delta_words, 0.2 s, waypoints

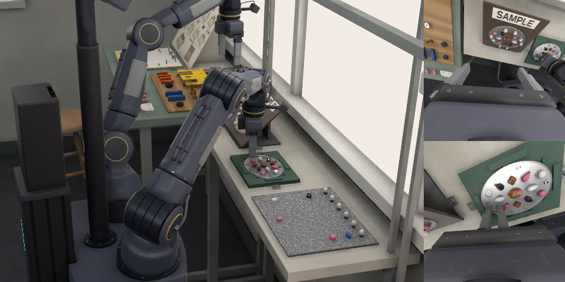R 126 825 1762, 0 100 0, -3 0 -100, 12. L 59 599 1989, 0 100 0, 37 0 -93, 110. Base. Camera 857, 0 41 91, 100 -1 0

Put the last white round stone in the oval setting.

R near 1 close 12 L right 0 tipaway 0 B500500500
